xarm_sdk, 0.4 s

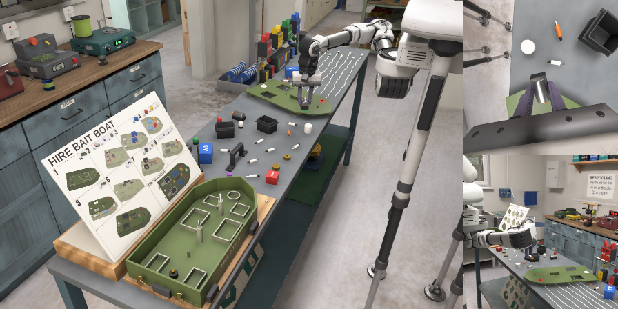R 559 -36 101, 0 0 -100, 91 42 0, 29. Base. Camera 152 1384 790, 39 -74 -55, -89 -46 -2
arm.set_servo_cartesian([558.7, -36.2, 101.5, -179.8, 0.2, 115.1])
arm.set_gripper_position(226)
base.move(0.0, 0.0, 0.0)

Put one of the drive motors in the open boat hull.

arm.set_servo_cartesian([540.3, 61.5, 106.2, -179.9, 0.1, 148.2])
arm.set_gripper_position(0)
base.move(0.0, 0.1, 0.0)
